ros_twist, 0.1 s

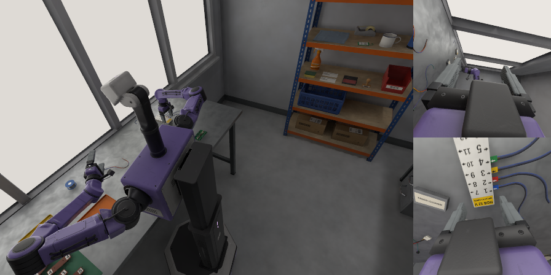R 419 -608 52, 0 0 -100, -16 -99 0, 78. L 457 13 263, 57 -82 0, 0 0 100, 94. Base. Camera -405 478 1074, 31 -65 -69, -93 -34 -10

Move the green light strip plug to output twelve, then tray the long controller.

right_twist: {linear: {x: 0.000, y: -0.003, z: -0.083}, angular: {x: 0.00, y: 0.00, z: 0.00}}
right_gripper: {position: 0.078}
left_twist: {linear: {x: 0.000, y: 0.000, z: 0.000}, angular: {x: 0.00, y: 0.00, z: 0.00}}
left_gripper: {position: 0.094}
cmd_vel: {linear: {x: 0.000, y: 0.000}, angular: {z: 0.00}}
